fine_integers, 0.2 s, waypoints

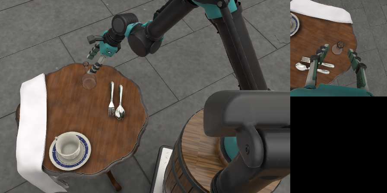R 456 592 702, -19 51 -84, 94 35 0, 66. Camera -254 261 1699, 52 7 -85, 23 -97 6
45553,59197,70189,-15097,-21663,-4437,6580

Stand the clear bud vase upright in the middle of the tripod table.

44723,61597,66111,-15052,-21590,-4539,1701
